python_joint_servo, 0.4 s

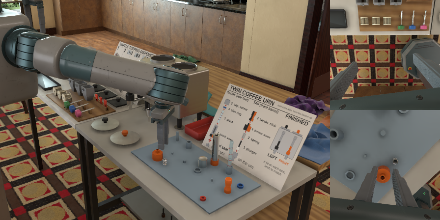R joints 75 67 -99 117 -106 72 -60, 479 -383 86, 1 0 -100, -92 -39 -1, 34. L joints 125 80 -98 118 -71 110 -139, 420 472 432, 0 0 -100, 0 -100 0, 128. Torso joints 754. Base. Camera -402 -1267 790, 65 64 -41, 71 -71 1
right.servo_j([1.307, 1.171, -1.722, 2.051, -1.858, 1.264, -1.044])
right.gripper.move(0.034)
left.servo_j([2.179, 1.393, -1.710, 2.065, -1.247, 1.918, -2.418])
left.gripper.move(0.128)
torso.move(0.754)
base.move(0.000, 0.000, 0.000)

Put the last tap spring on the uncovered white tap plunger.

right.servo_j([1.250, 1.225, -1.729, 2.036, -1.892, 1.208, -0.946])
left.servo_j([2.178, 1.392, -1.710, 2.064, -1.248, 1.918, -2.418])
